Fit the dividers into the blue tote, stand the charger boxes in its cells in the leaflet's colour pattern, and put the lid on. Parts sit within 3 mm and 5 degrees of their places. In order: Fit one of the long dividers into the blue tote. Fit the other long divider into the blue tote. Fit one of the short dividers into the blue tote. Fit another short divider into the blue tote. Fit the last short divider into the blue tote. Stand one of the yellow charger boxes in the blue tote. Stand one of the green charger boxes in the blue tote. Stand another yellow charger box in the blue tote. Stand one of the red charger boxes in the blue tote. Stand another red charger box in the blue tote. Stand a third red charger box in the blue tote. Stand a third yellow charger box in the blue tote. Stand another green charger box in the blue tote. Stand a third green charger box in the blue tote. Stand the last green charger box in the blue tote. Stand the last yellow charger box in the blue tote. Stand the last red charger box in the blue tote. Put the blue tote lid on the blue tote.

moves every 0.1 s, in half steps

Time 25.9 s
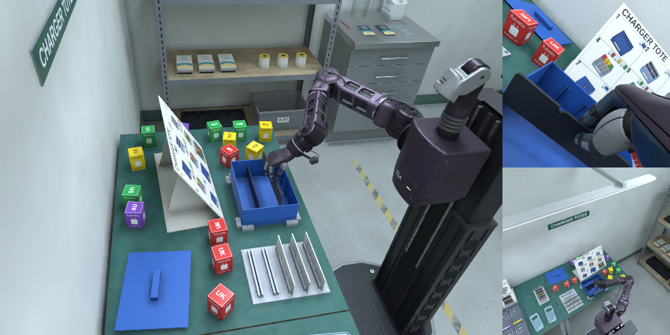C541 R530722495487599499403487481000t511533604i519542606m502543605r492536547l482535542e578667564

hold
hold
hold
R501502496499502502500
R501504496499506502500
R502508497
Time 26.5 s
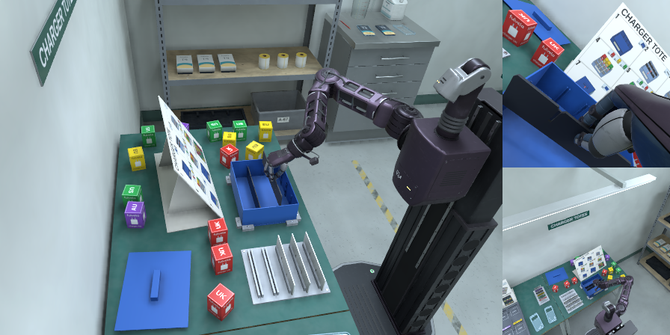C541 R530722495487599498403487482000t511533604i519542606m502543605r492536547l482535542e577668564

R501512498i495482490m502488493
R501514498
R501510498
Rm501489494
hold
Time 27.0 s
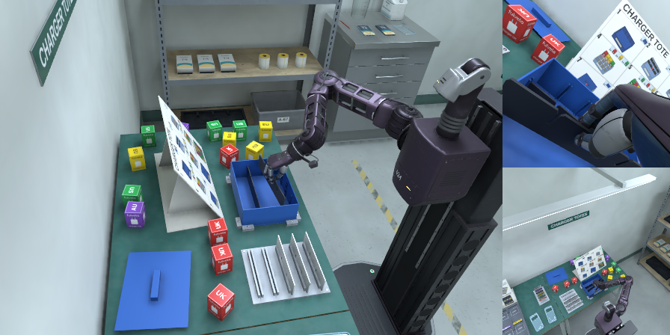C541 R530725495487599498402487484000t510533604i520541605m503544605r492536547l482535542e577669563

R501500498
Rt505528485m502487492
hold
R501494498
R504488498m499490494
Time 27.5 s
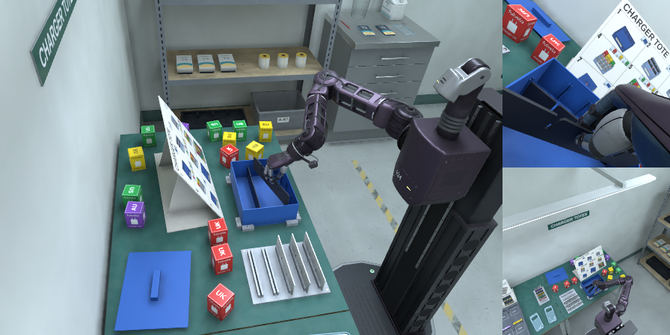C541 R530725495487599498402487484000t510533604i519540605m506544605r492536547l482535542e577669563

R503484500
R501482498
R501486498t507526486i495485492
hold
R501498498t509526486i496487492m496486492
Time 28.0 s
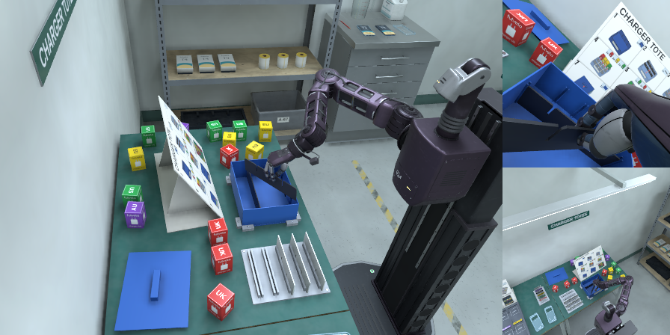C541 R530722495487599498402487484000t509534603i519539604m508546606r492536547l482535542e577668564

hold
hold
R501498498502504501500t510526486i496486493m499484491
R501496498500508503500
R502494497500514503500
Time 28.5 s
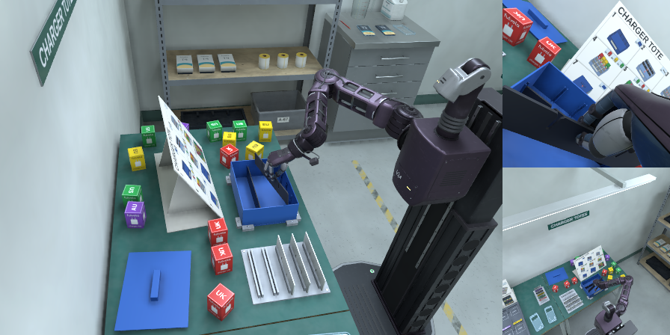C541 R530722495486599499402486486000t510534603i520541605m505545605r492536547l482535542e577668563

R502494497499522504500t509526486i495483491
R502492497501530506500e475478470
R503492492501536506500e465436453
R502490494501538506500e462394426
R502488497503538507500e468378411
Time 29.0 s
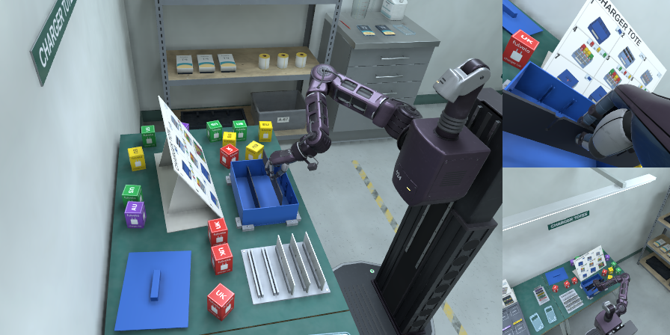C541 R530720494482598503402482511000t510534603i520541605m505545605r492536547l482535542e570657553

R500486500503538507500e478390408
R502488501504534505500e487418415
R502492501503526502500e493444431
R503494500503520502500t510527485e495462445
R501494498503514502500e496474460
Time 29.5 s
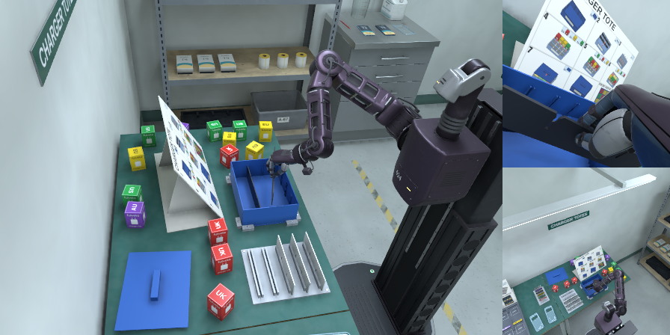C541 R530718495480597510409477535000t511534603i520541605m505545605r492536547l482535542e566638535

R502496497502510501500e500482473
hold
hold
hold
R501498498502496501500
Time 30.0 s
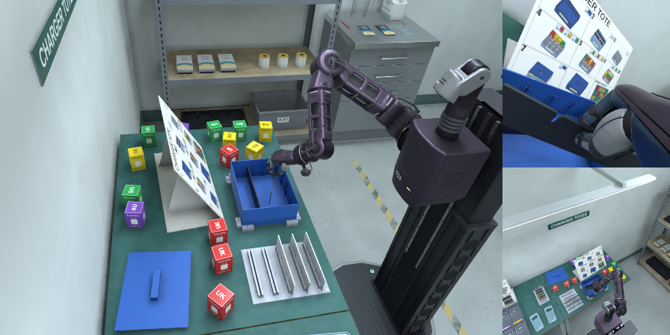C541 R530718495479597511411477539000t511534603i520541605m505545605r492536547l482535542e566636531

R501498498500494500500
R503498500500488500500
R503498500498484499500
R503498500498482499500
R502498501498482499500
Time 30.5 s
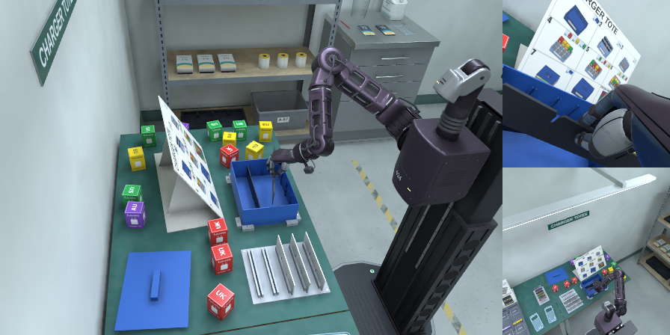C541 R530717495479597508407478528000t511534603i520541605m505545605r492536547l482535542e568636535

R502498501498480499500t511527485m499485491
R503498500498480499500
R501498498500480500500
R501498498500482500500
R502498501498484499500
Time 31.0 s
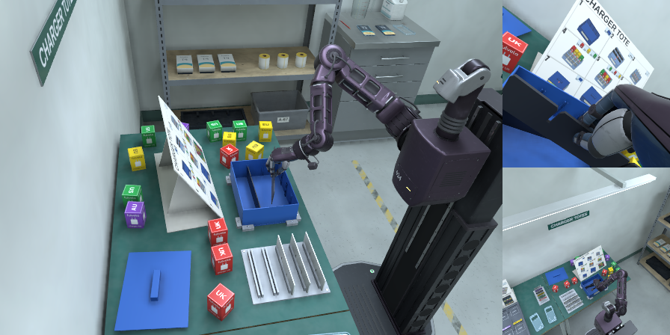C541 R530717495479598504403478513000t513533604i520542605m505544605r492536547l482535542e570637542

R503498500498486499500e510510527
R503498500501490498500e506514526
R501498498501494498500
R501500498
hold
hold
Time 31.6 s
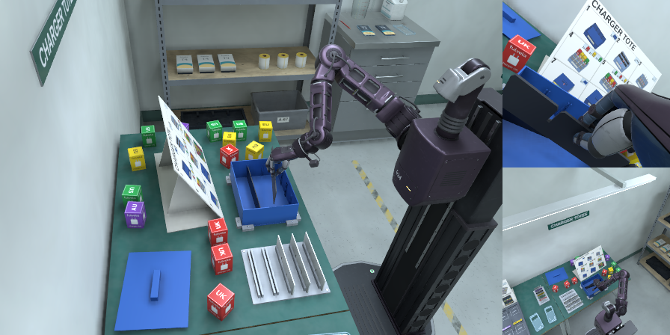C541 R530717495480598502402480506000t513533604i520542605m505543605r492536547l482535542e572639546

R501498498500498500500e503510512
R501498498500494500500e506516522
R500498500500490497500e510518527
R501500498500486497500
R501500498500482497500e513516529
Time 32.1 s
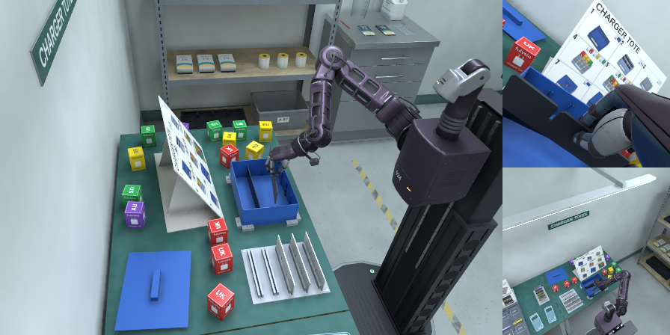C541 R530717495481598501402481500000t513533604i520542605m505543605r492536547l482535542e573641550

R501498498500482497500
R500498500501484496500e513516529
R500498500500488497500
R501500498500492497500t508527485i495482490m499488492e508518520
hold
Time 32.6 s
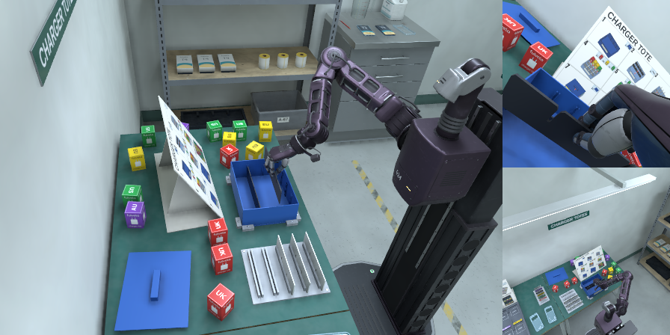C541 R530717495484599498402484488000t513533604i520542605m505543605r492536547l482535542e576645556

R501500498500498500500
R501498498500498500500
hold
hold
hold
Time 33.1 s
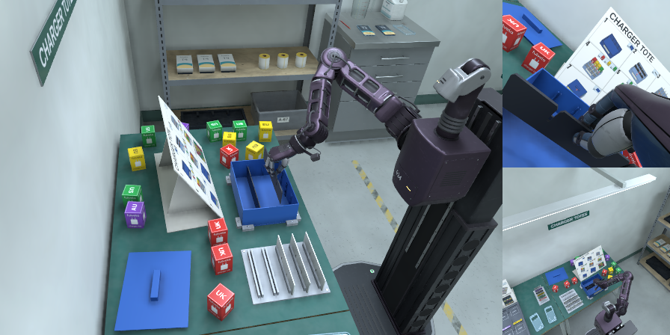C541 R530717495484599498402484487000t513533604i519542605m507543604r492536547l482535542e576646557

R501500498e501512506
R503504500e501518508
R503512500e499522509
R501518498e495524507
R501522498e494528505
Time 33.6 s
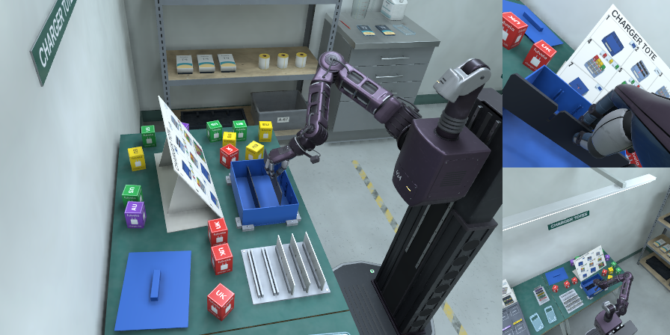C541 R530720495484599498402484487000t513533604i519542605m507543604r492536547l482535542e576650558

R501524498e495528507
R501520498e497526505
R501516498e498522503
R501512498e500520507
R503510500i495483491e501518506
